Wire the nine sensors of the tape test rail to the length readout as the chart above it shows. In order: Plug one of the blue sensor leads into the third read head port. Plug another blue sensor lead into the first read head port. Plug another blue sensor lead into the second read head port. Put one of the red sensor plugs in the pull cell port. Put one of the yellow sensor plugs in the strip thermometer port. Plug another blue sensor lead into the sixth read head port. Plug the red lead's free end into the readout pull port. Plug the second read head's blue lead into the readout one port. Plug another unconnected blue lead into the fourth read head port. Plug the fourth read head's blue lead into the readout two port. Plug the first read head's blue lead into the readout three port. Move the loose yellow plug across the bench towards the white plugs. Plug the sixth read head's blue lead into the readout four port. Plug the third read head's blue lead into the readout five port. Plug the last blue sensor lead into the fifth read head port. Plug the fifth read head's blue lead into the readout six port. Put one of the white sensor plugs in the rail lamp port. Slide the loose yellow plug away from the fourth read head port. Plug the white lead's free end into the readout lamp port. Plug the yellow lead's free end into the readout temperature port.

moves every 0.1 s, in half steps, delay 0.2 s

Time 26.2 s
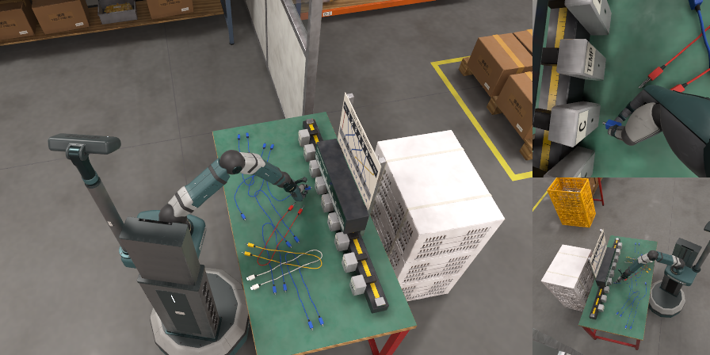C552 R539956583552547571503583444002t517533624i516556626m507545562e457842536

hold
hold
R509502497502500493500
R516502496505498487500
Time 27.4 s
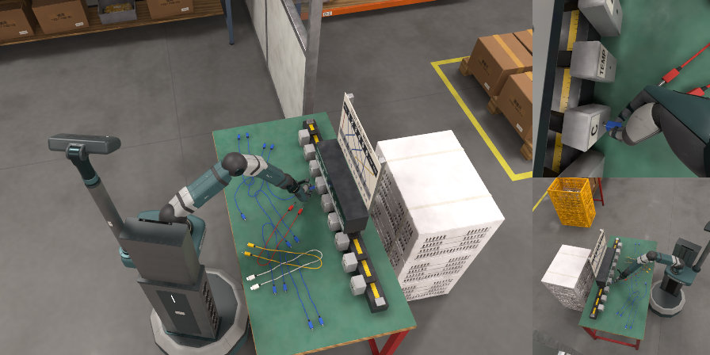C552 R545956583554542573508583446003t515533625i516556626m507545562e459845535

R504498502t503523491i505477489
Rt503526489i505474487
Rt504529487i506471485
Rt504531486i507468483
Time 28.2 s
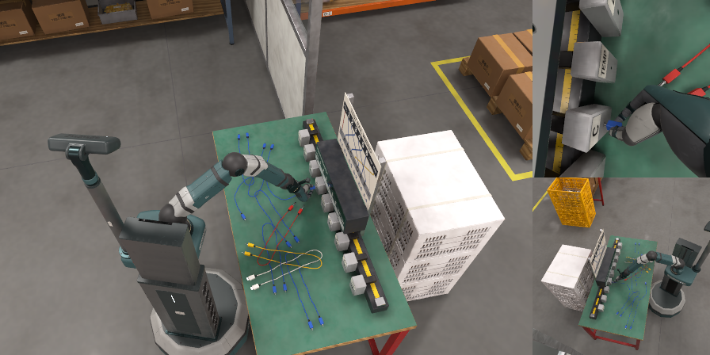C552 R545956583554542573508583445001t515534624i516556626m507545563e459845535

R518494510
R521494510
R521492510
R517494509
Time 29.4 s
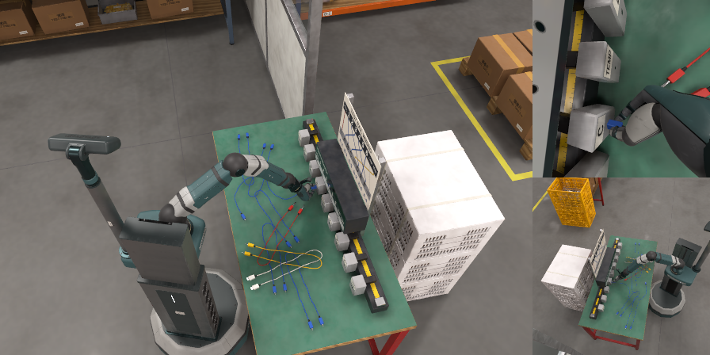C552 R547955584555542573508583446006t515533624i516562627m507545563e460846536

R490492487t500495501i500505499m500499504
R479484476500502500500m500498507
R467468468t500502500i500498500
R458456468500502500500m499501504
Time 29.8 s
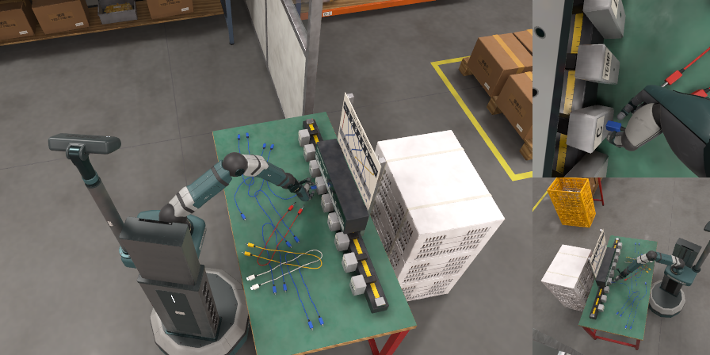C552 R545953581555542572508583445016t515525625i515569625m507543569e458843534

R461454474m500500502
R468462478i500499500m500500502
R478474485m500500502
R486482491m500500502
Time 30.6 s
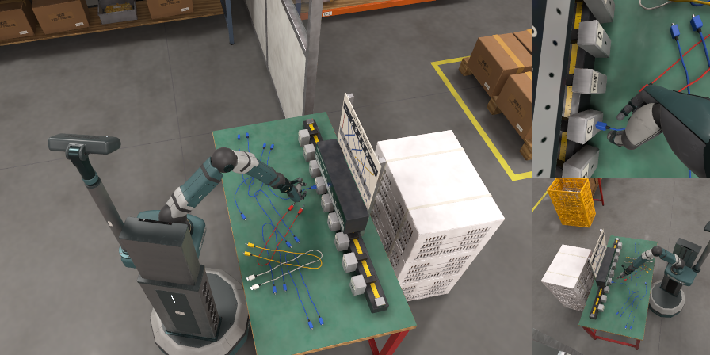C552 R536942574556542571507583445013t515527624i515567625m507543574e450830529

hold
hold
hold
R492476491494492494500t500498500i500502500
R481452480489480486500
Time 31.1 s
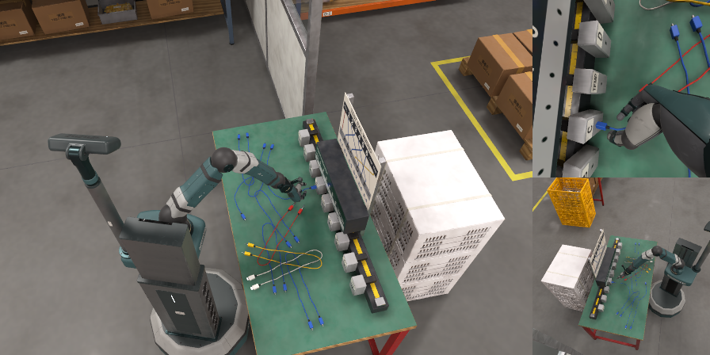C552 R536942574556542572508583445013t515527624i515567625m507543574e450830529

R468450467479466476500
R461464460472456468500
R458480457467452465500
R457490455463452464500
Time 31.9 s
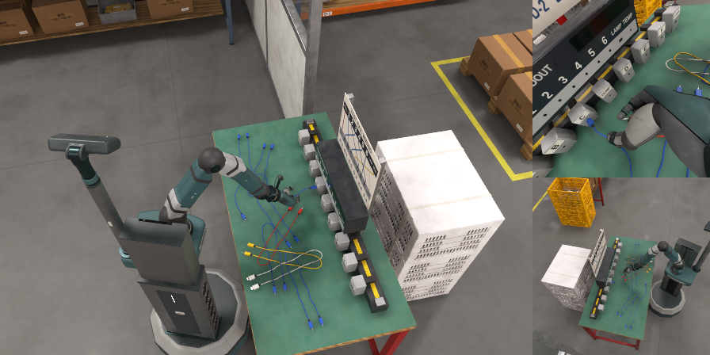C552 R520932558533555577570541441016t515525624i515569625m507544574e439818519

R478500480478480483500
R486500488486488488500
R492500494492494494500
hold
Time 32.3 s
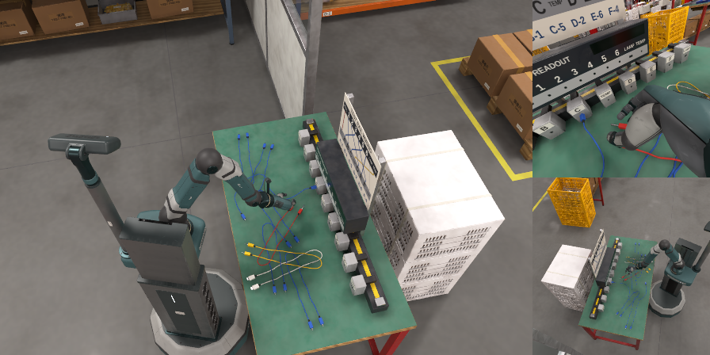C552 R515932553530563572583519448016t515525624i515569625m507544574e438816517

R499500499499498499500
hold
R500500500500500500500
hold
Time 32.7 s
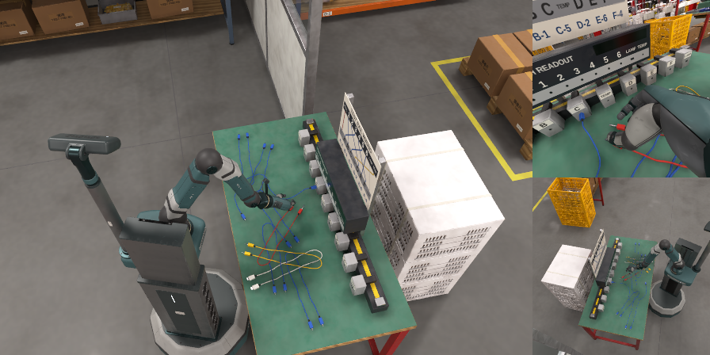C552 R515932553530564571584518448016t515525624i515569625m507544574e438816517

B500500501
B500500511
B500500528
R499500501 B500500546
R497500503 B500500555
B500500556
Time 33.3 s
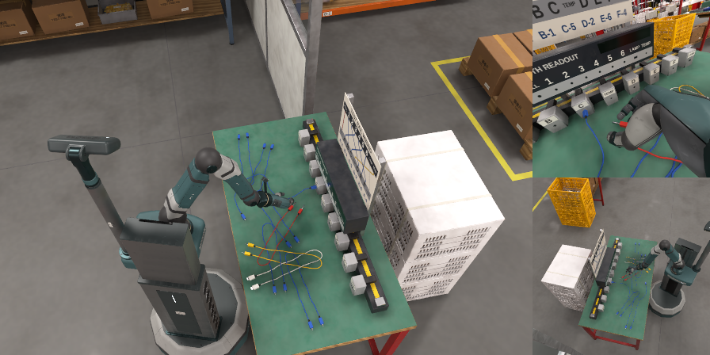C552 R510932562525563573587518455016t515525624i515569625m507544574e436816520

B500500546
B500500529
R501500499 B502500510
B510500500
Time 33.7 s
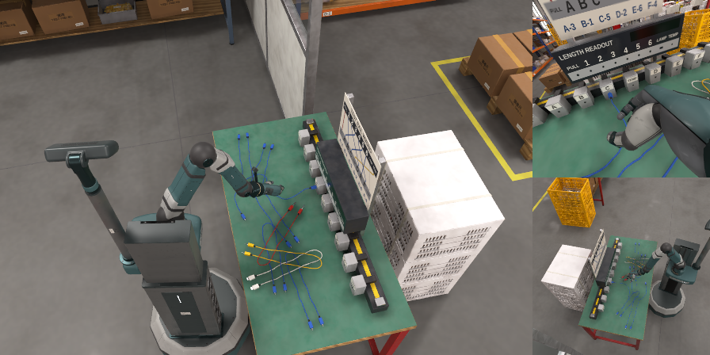C552 R498932577515563576593518467016t515525624i515569625m507544574e431816526

R501500501 B521500498
B533500499
B544500499
B553500500
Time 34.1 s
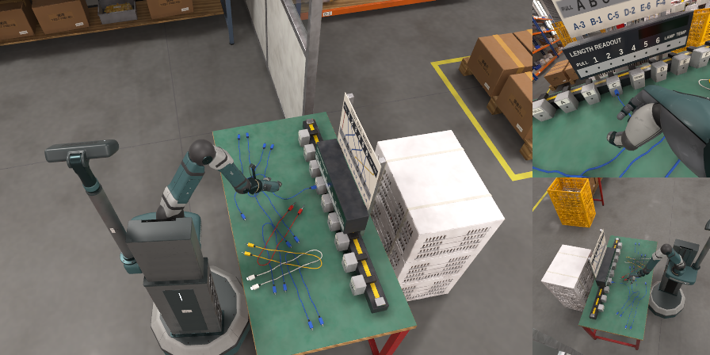C552 R498932585515563576593518467016t515525624i515569625m507544574e430816533

B560500500
B565500500
B568500500
B567500500
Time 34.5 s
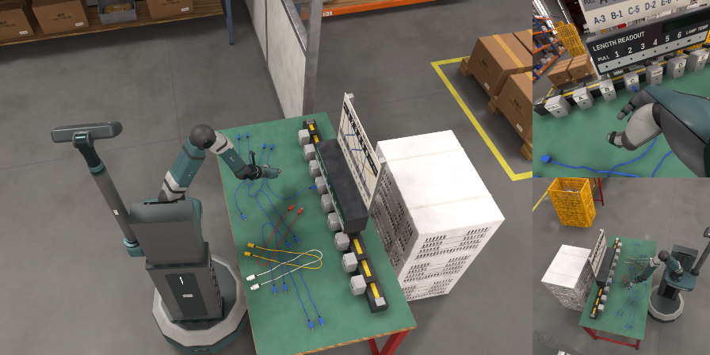C552 R497932605515563576593518467016t515525624i515569625m507544574e429816558

B565500500
B561500500
B555500501
B546500500
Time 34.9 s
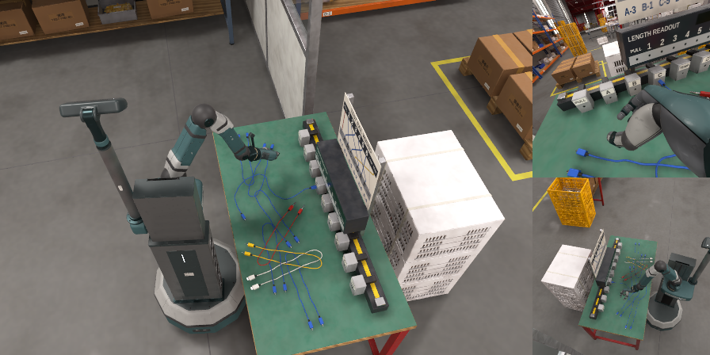C552 R496932633515563576593518467016t515525624i515569625m507544574e428816585

B536500500
B524500500
B512500500
hold
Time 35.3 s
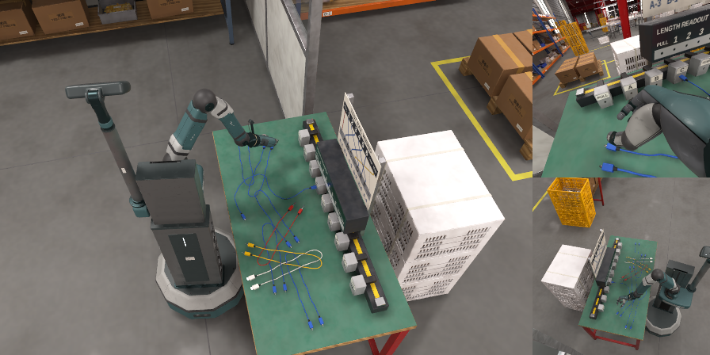C552 R495932652515564576593518467016t515525624i515569625m507544574e427816601

hold
hold
hold
hold
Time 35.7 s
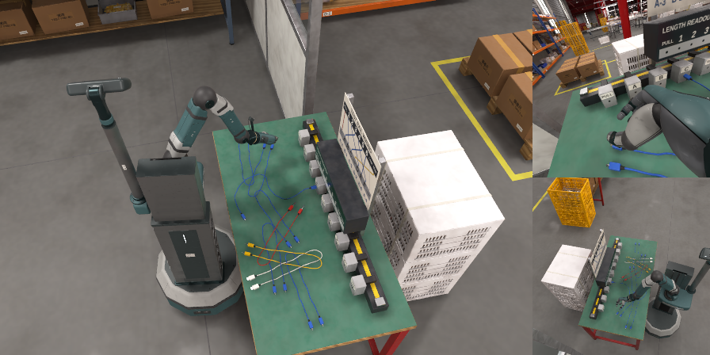C552 R495932653515563576593518467016t515525624i515569625m507544574e427816602

hold
R495510491500498492500
R489524483499496484500
R485546473499496479500
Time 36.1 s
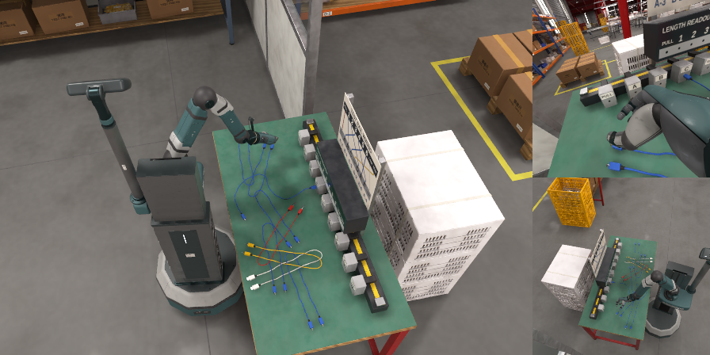C552 R495932653515563576593517467016t515525624i515569625m507544574e428817602

R482562470499496473500
R486568477500498480500
R493564490500498492500
R497548497500500497500
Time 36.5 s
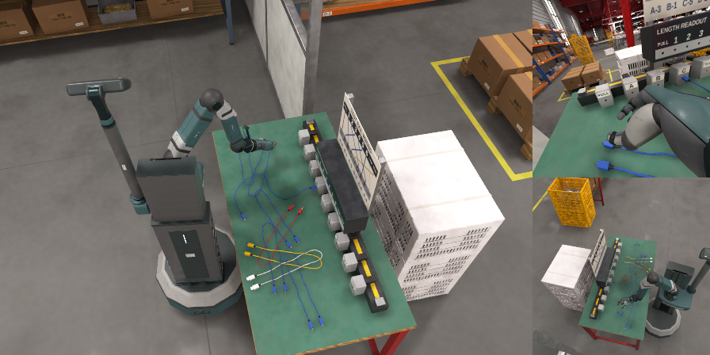C552 R492942647523561576595502470016t515525624i515569625m507544574e440827607

R499532499
R501518499
R500508500
R500504500
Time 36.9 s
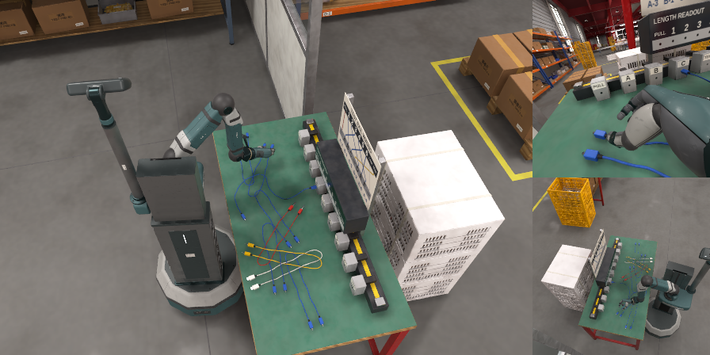C552 R492951647524560576595500470016t515525624i515569625m507544574e446835610

hold
hold
hold
R507504519497496500500
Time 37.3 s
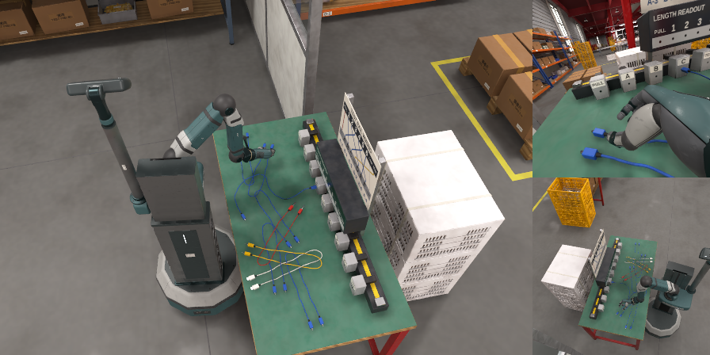C552 R492952647524560576595500470016t515525624i515569625m507544574e446835610

R515512538496492501500
R520518553496490501500
R520522550496490501500
R515526536
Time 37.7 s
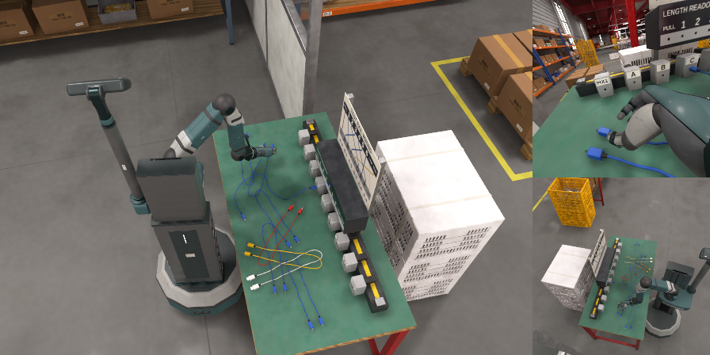C552 R495955655519562576597500475016t515525624i515569625m507544574e446837613

R507530519499496501500
R501526507
R501518501
R500512500
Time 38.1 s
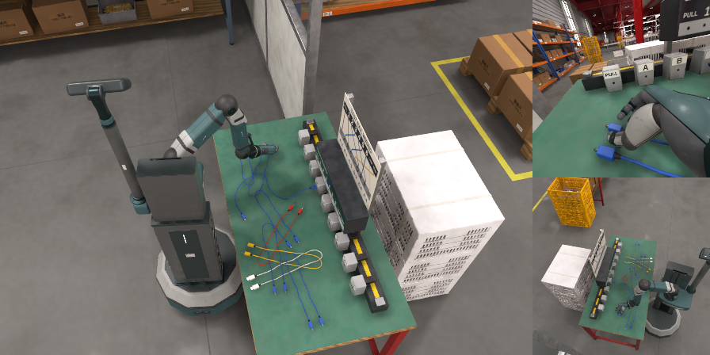C552 R496960659517563575597500477016t515525624i515569625m507544574e448842617

R500506500
R500504500
hold
Rt499499500
hold
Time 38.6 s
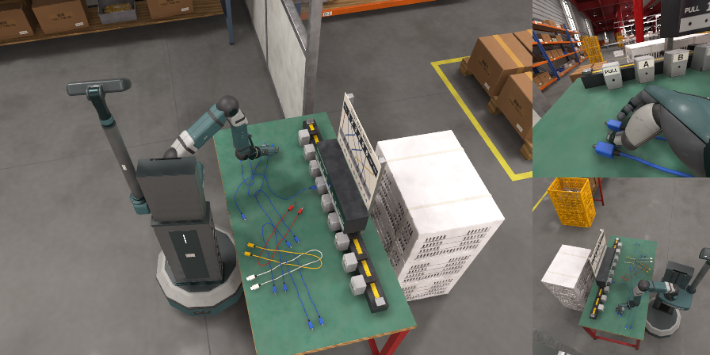C552 R496962659517563576597500477016t516525624i516569625m507544574e449844617

Ri499500500
hold
Rt498499501
Rt499503500i500496500
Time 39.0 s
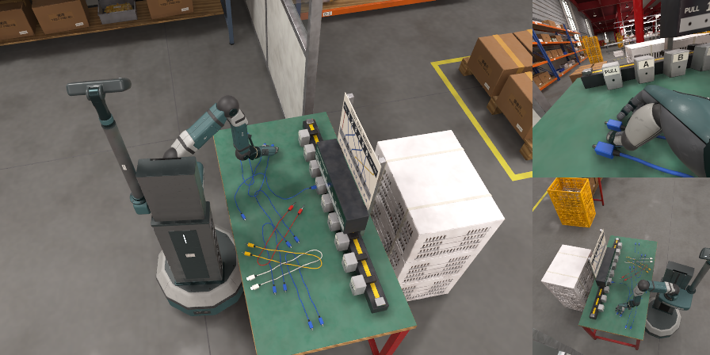C552 R496962659518563576597500477016t516525624i515569625m507544574e449844617

R499504499t499504500i500495500
Rt499505500
Rt499505500i500495500
Rt499505500i500495500
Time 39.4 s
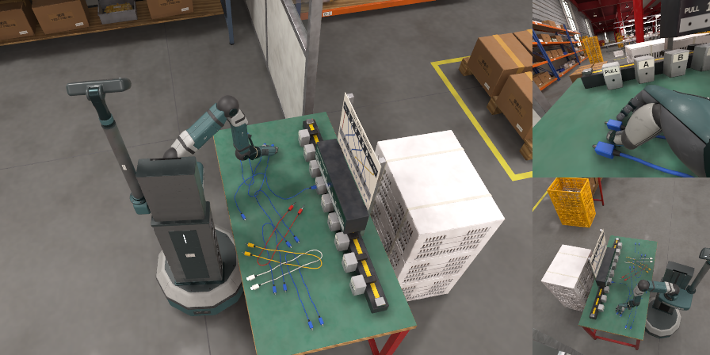C552 R496962659518563576597500477011t516528625i515565626m507543574e449844617

Rt499505500i500494500
Rt499505500i500494500
Rt499505500i501494500
Rt499503500
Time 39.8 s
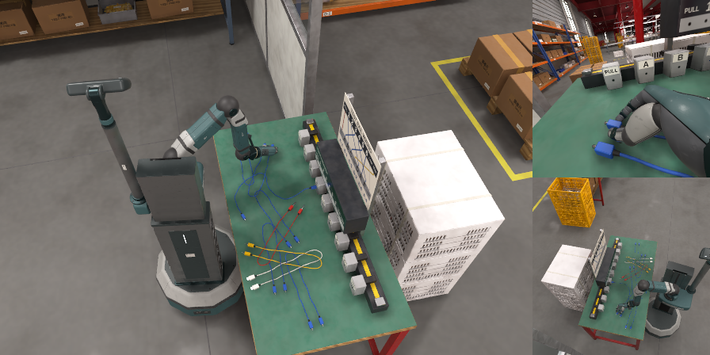C552 R496962659518563576597500477004t516533625i516561626m507544574e449844617

Rt500511496i502487495m500500499
Rt501523490i504476489m500500497
Rt503533484i506468482
Rm500500497
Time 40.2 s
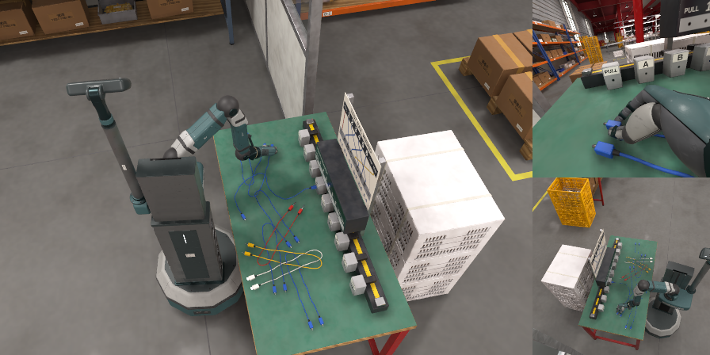C552 R496962659518563576597500477001t517534625i516557625m507544573e449844617

Rm500500497
Rm500500497
Rm500500497
hold
R500500500m500500497
R500476500
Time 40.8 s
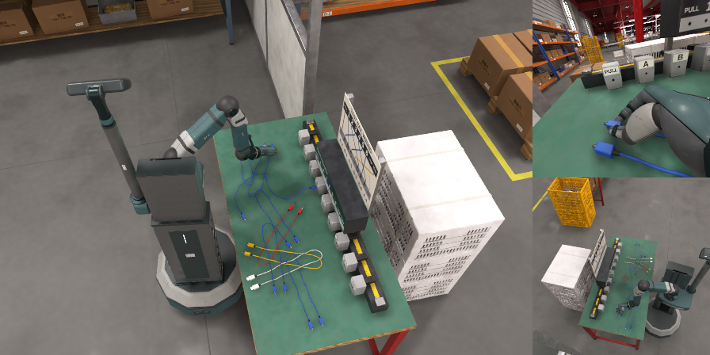C552 R496962659518563575597500477000t517535624i516557625m507544568e449844617

R500446500t502530486i506471485m500500497
R503408494504504504500t501523491i504477490m500500497
R507390487510512510500t500516494i503485494
R517404475521524524500t500515495m500501498
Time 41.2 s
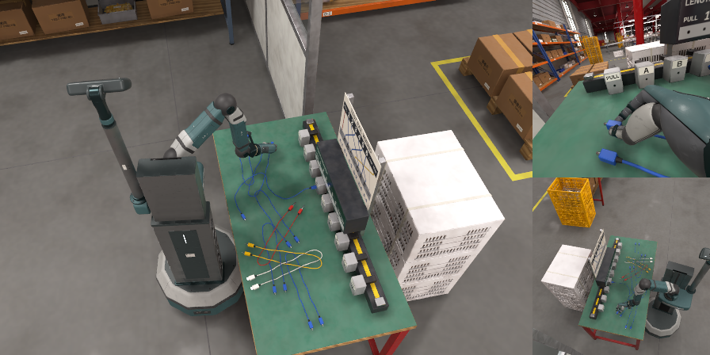C552 R496952658518563576597501476001t516535624i516557625m507544565e443834614

R525434462530538535500t501518493i502481492
R531464457536544540500t502521492i503477490
R532484455537548539500t503525490i505475489
R532496455536548538500t504528488i506472486
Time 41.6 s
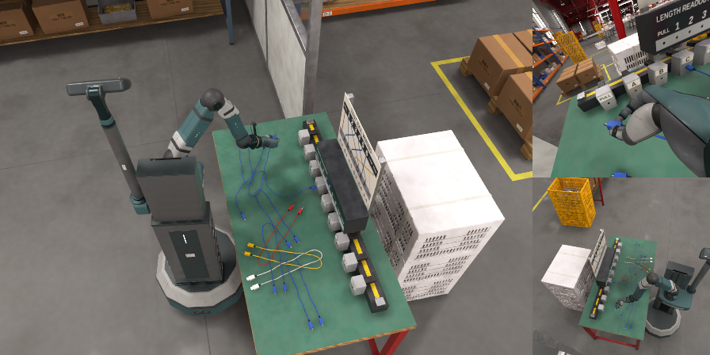C552 R501936652524552582585529457001t515535624i516558626m507545563e434821604

R531502454535550536500t504530486i506469484
R531506454535552536500t505532485i507468483
R531512454535552536500
R532528455533554535500
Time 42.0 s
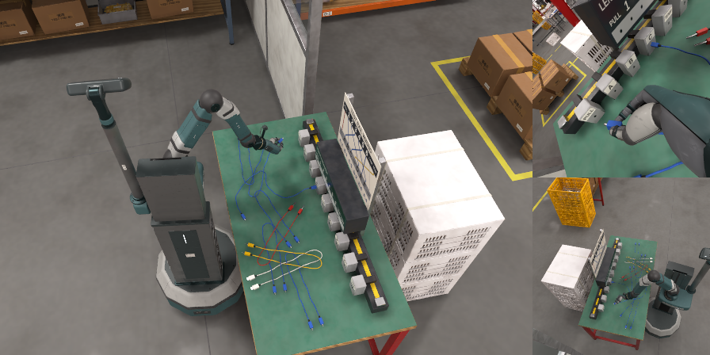C552 R509936642544538581549566443001t516536624i516558625m507545563e434820600

R533548460530552532500
R547566474522540523500
R562578490512524513500
R559566498506512506500
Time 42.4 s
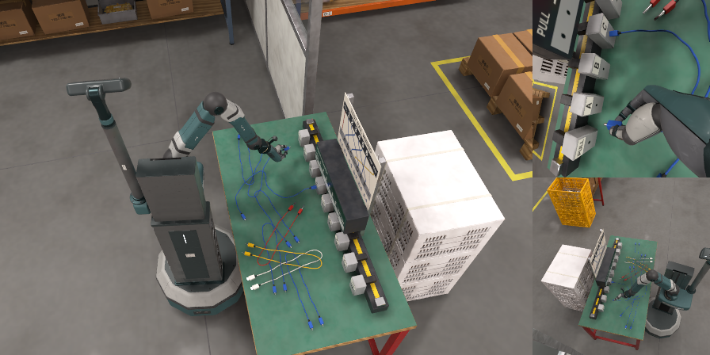C552 R519947636562534571515583446001t516536624i516558625m507545563e441825600

R544544502
R527524502500502500500
R514514500t504529487i506470485
R508506500t503522491i504477490m500500499
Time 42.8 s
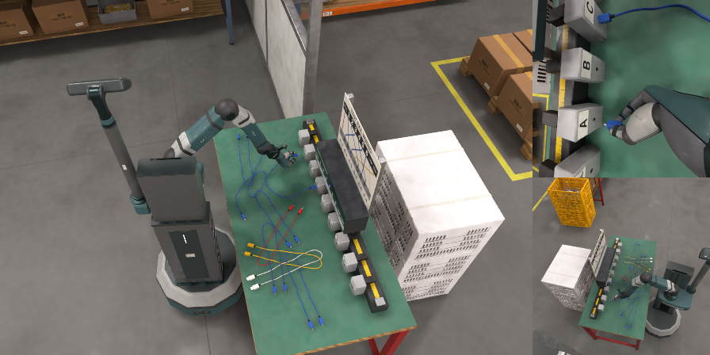C552 R527955637564534569512584447001t516536624i516558625m507545563e450836603

R504502499t503515495i503484494m500501499
Rt502514495
hold
Rt502515495m500500501
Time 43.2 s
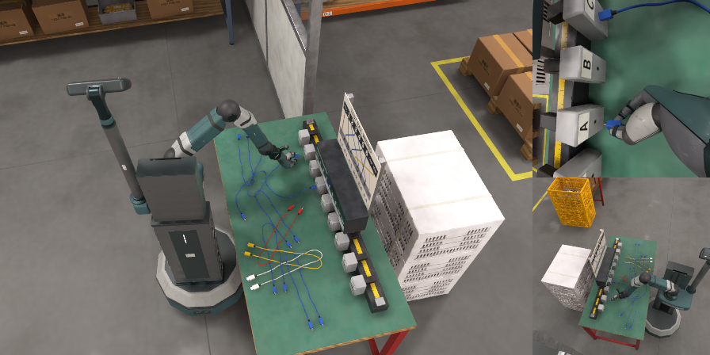C552 R528956636564534569512584447002t516535624i517558626m507546562e451837603

hold
hold
R507498502503506506500
R514496503504512513500
R518496505503510511500
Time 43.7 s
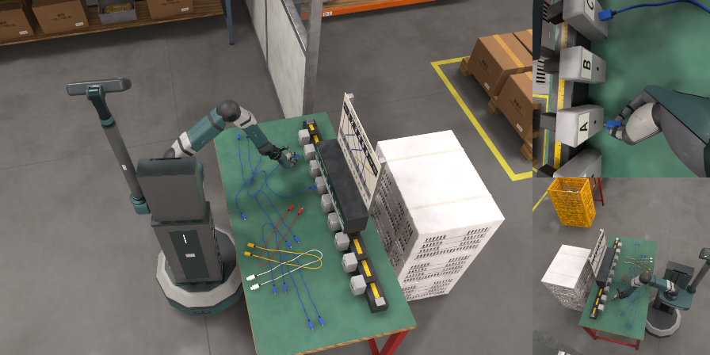C552 R528956636565535568510585448002t516535624i517558626m507546563e451837603

R517498503
R517500503
R514500503
R513500505
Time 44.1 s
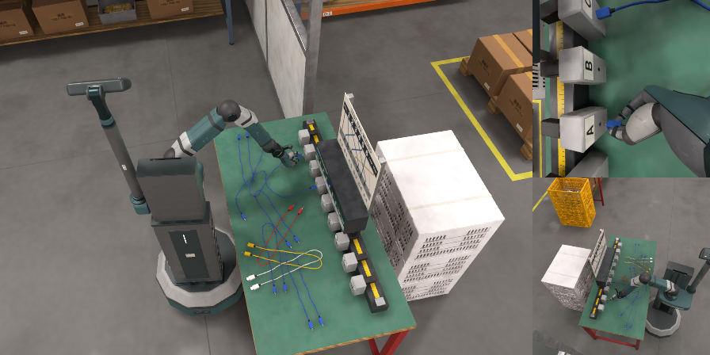C552 R531956637565537566503586448002t516535624i517558626m507546563e451837603

R510498502
R507498502t504516494i502484493
Rt504518493i503481492
Rt504521491i504478490
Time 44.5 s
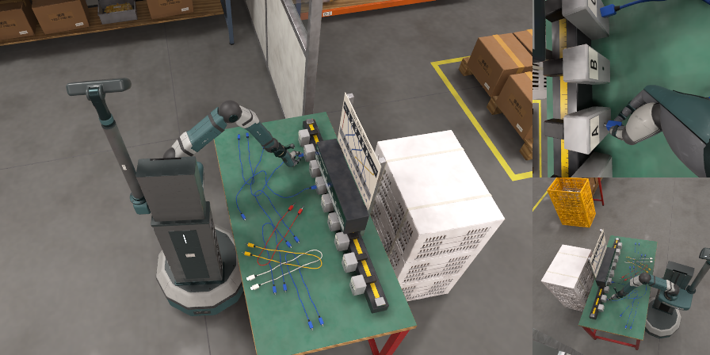C552 R534956638565537566503585448000t516536624i516556625m507546563e452838603

Rt503524490i505476489
Rt502527488i504472486
Rt503529486i507470484
hold
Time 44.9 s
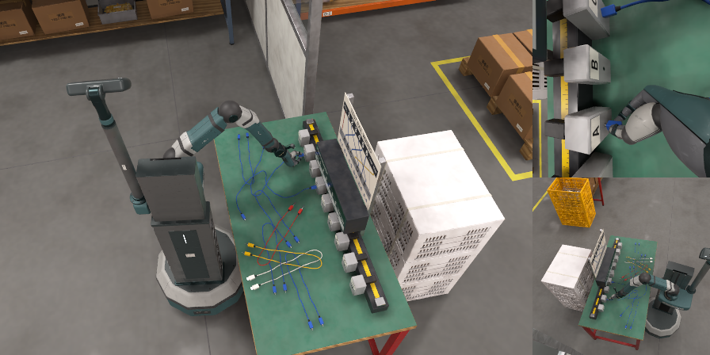C552 R534956638565537566503585448000t518537624i516556625m507546563e452838603

hold
hold
hold
hold
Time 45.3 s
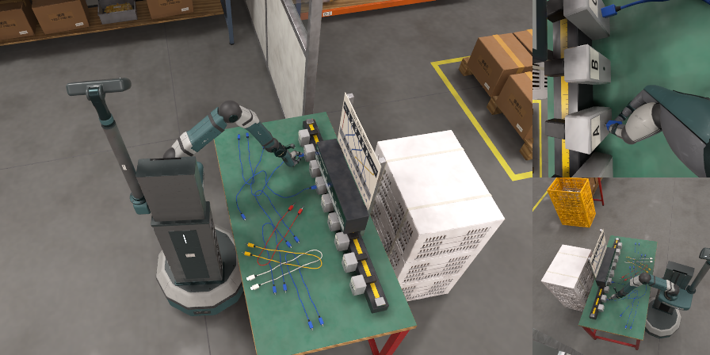C552 R534955638565537566503585448000t519538623i516556625m507546563e452838603

hold
R508498503t500530485i507468482
R513498505t500531484i507467481
R515498507
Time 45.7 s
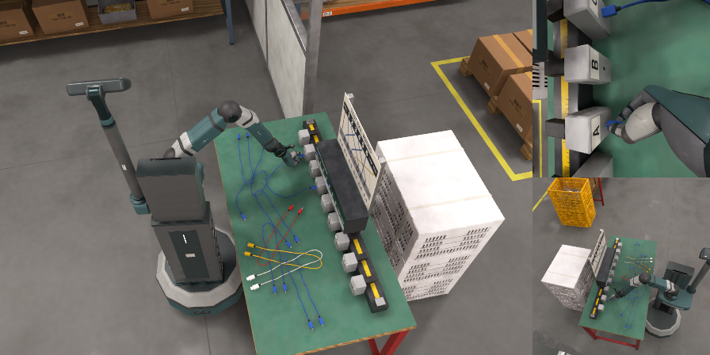C552 R534955638565537566503585448000t520538623i516556625m507546563e452838603

R518496507
R520496509
R522494509
hold
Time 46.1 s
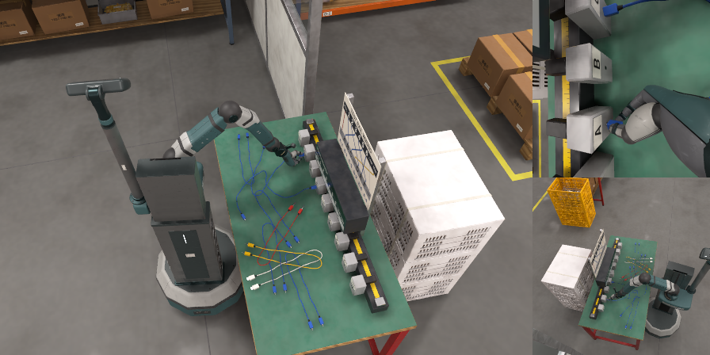C552 R535955638565538566503585448000t518538623i516557625m507546563e452839603

hold
hold
hold
R507498504t501517493i504480492
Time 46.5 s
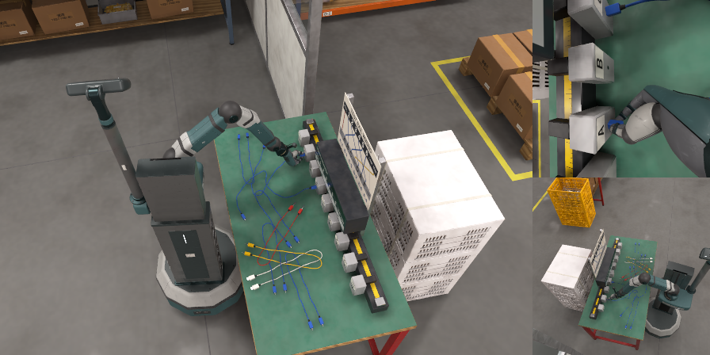C552 R536955639565538566502585448000t518539623i516559626m507546563e452839603

R500500500t501500500i500499500
Rt500498500i499501500
Rt500497500i498503500
Rt499492500i499507499m500500502
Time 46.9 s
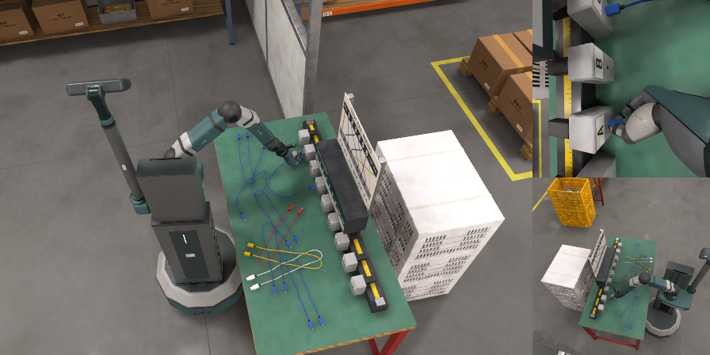C552 R535955638565537566503586448002t518536624i516561626m507546563e452839603

R499500499t498490501m500498506
R488494487t498492501m500499504
R475484477500502500500t498497501i500501500m499499506
R462468472m499501504
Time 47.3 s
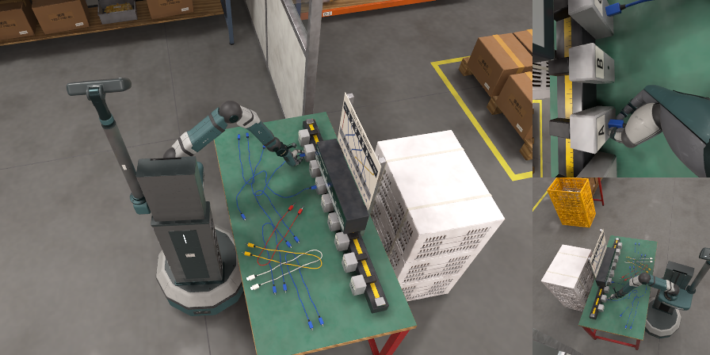C552 R535955638566537566503585448012t517528624i515567625m507544566e452838603

R454460469500502500500i500499500
R457458475500502500500m500500502
R465464481m500500502
R476474487
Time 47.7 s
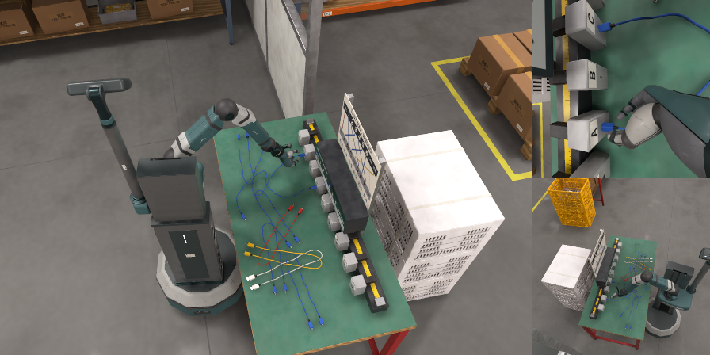C552 R527948632567537565503585448014t515527625i515568626m506545571e445829599

R485484493m500500502
R492490497
R496494498
Rm500499501
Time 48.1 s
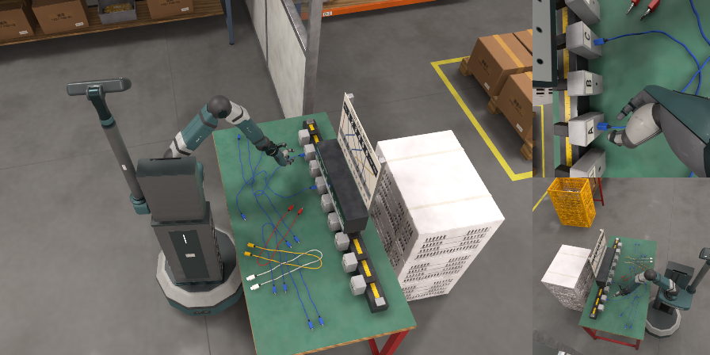C552 R523943629567537564502585448014t515527625i515567625m506544573e441825597

hold
hold
R480490511494488494500t500498500i500502500
R456480523489474488500
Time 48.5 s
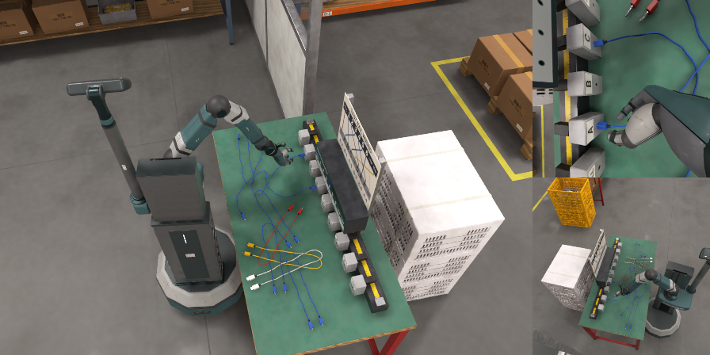C552 R522943629567537565503585448013t515527625i515567625m506543574e441824597

R431478535481460483500
R418484545476450478500
R413496551475444474500
R411506552474444473500
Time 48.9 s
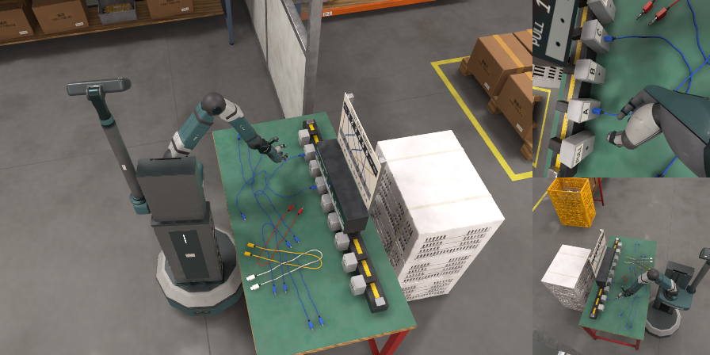C552 R507939637550539577532575442016t515525625i515569626m506543574e434820598

R411510552474444473500
R411512555475444471500
R411514555474444470500
R411514555475446468500
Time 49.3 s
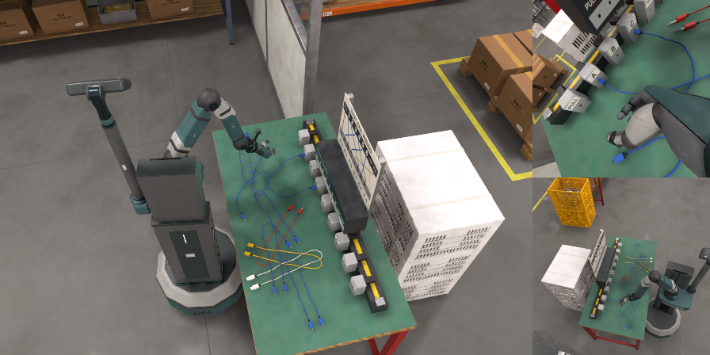C552 R490941646529546584564556448016t515525625i515569626m506543574e431819603

R413512553477446470500
R413514556478446468500
R413518556478446466500
R414522555478446466500
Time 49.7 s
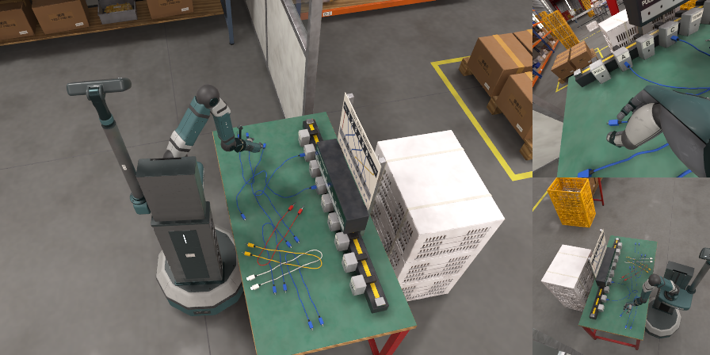C552 R469945657505558581593526475016t515525625i515569626m506543574e429821611

R424526548482454470500
R437528538488462476500
R454524527492474483500
R468516519495482489500
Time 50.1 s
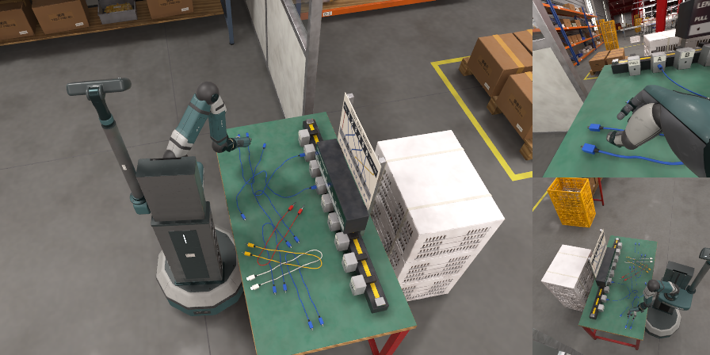C552 R455950664495567574600506501016t515525625i515569626m506543574e428827622

R481508512499490493500
R490506507500496497500
R496502504500498500500
hold
